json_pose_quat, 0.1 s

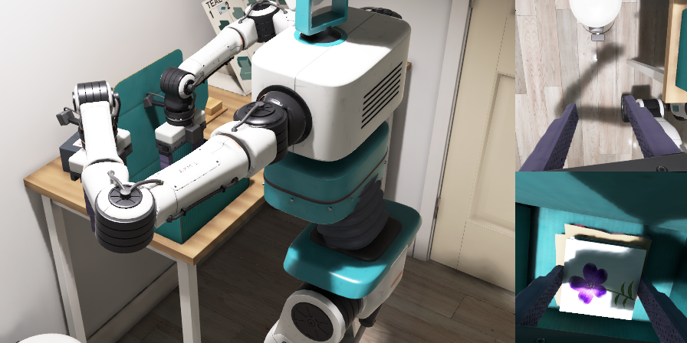R 392 43 66, 0 0 -100, 0 -100 0, 99. L 321 362 198, 0 1 -100, 11 -99 -1, 64. Base. Camera -549 1179 1106, 45 -69 -57, -84 -54 0
{"right": {"position": [0.392, 0.043, 0.066], "rotation": [0.000, 1.000, 0.000, 0.000], "gripper": 0.099}, "left": {"position": [0.321, 0.362, 0.198], "rotation": [0.003, -0.998, -0.055, -0.001], "gripper": 0.064}, "base": [0.000, 0.000, 0.000]}

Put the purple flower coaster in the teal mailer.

{"right": {"position": [0.392, 0.043, 0.064], "gripper": 0.088}, "left": {"rotation": [0.004, -0.998, -0.055, 0.000]}}
